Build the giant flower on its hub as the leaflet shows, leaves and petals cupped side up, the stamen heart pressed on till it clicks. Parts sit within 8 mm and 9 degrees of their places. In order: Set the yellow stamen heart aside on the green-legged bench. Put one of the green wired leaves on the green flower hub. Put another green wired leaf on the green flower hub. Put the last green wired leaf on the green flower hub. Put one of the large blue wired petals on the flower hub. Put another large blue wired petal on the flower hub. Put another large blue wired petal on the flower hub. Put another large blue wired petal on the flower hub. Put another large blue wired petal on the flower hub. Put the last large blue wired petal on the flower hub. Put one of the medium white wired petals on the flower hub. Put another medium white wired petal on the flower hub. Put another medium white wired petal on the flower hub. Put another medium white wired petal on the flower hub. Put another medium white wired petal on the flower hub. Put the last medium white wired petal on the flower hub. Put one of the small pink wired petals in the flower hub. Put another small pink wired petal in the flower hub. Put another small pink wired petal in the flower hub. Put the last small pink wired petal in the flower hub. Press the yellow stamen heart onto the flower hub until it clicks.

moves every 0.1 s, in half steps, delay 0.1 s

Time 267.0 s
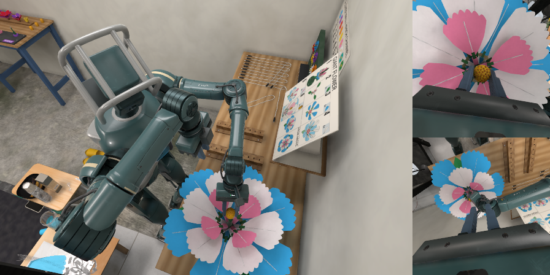C554 R499641340521598507539485591020e446609279 L519718316496591458400498507033e528654414

L502512497500498500500
hold
hold
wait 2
L502508501
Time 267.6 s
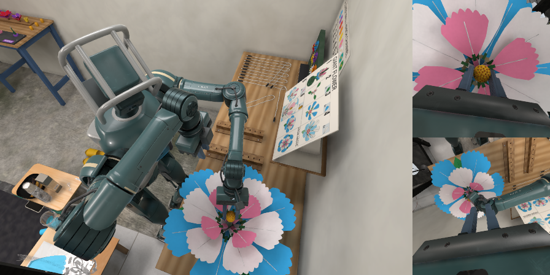C554 R499640340521598507539485591020e446609279 L519719316496591458400499506033e528655413

L502520501
L502526501
L502520501
L502514501
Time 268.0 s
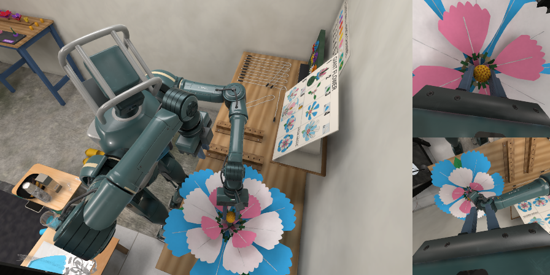C554 R499641340521598507539485591020e446609279 L520723316496591458400498506033e528657413

L500514500502500501500
L499514502
L500514503
L500520503
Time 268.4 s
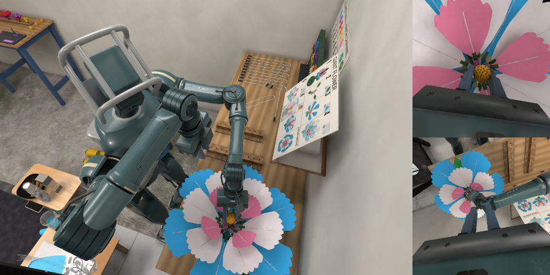C554 R499640340521598507539485591020e446609279 L520725316496590458400498506033e528658413

L500526503
L500526503
L500528503
L500530503
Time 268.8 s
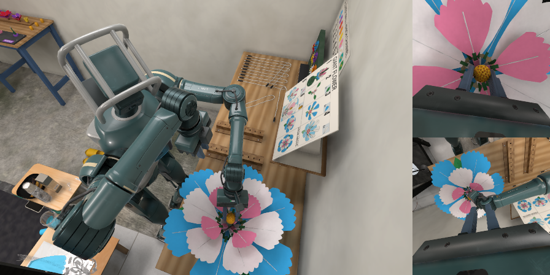C554 R499640340521598507539485591020e446609279 L520725316496590457400498506033e528659413

L500532503
hold
hold
L500528503
